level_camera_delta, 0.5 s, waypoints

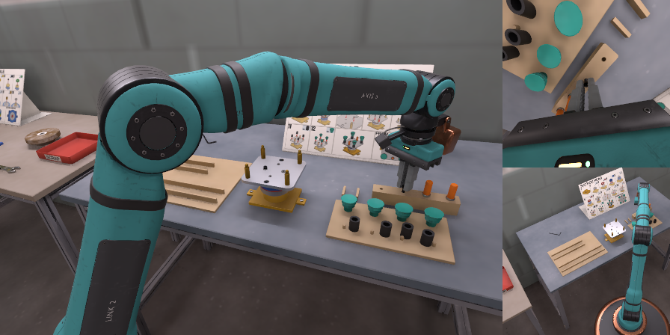R 342 437 613, -1 100 0, -47 0 89, 9. Camera 1315, -4 51 86, 100 8 0

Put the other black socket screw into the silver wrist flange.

R493437501499490500491
